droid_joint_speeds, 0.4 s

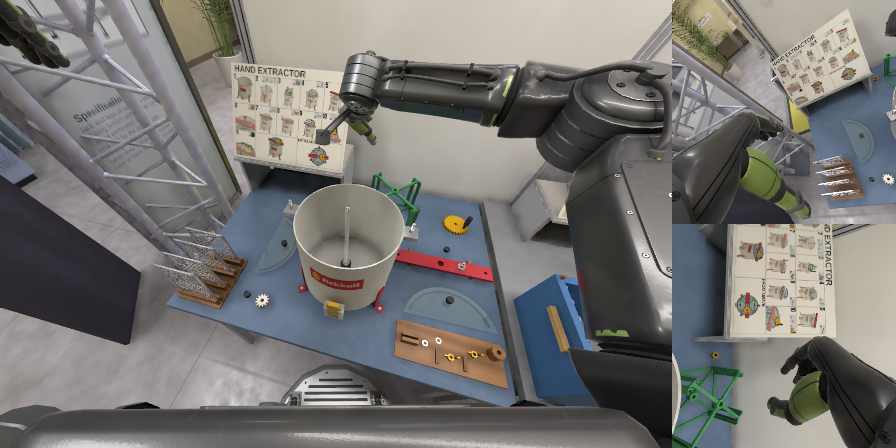R joints 108 17 -103 80 59 -71 29, 645 -82 1098, 30 -50 -81, 86 51 1, 22, tips 15 21 124, 15 72 125, 7 43 74, -10 40 66, -22 39 59. L joints 124 66 -65 98 92 -111 32, 397 358 1313, 0 0 -100, -100 0 0, 96, tips 15 12 123, 21 -106 124, 4 -106 125, -13 -107 122, -28 -104 102. Torso joints 432. Base. Camera 106 -3 1396, 64 0 -77, 0 -100 0

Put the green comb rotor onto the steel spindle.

[-0.02, 0.00, 0.00, -0.05, 0.01, 0.03, -0.03, 0.77, 0.000, 0.000, 0.000, 0.000, 0.000, 0.000, 0.000, 0.000, 0.000, 0.000, 0.000, 0.000, 0.000, 0.000, 0.000, -0.01, -0.04, -0.02, -0.02, -0.02, 0.01, 0.00, 0.00, 0.000, 0.000, 0.000, 0.000, 0.000, 0.000, 0.000, 0.000, 0.000, 0.000, 0.000, 0.000, 0.000, 0.000, 0.000, 0.000, -0.003, 0.003, -0.002]
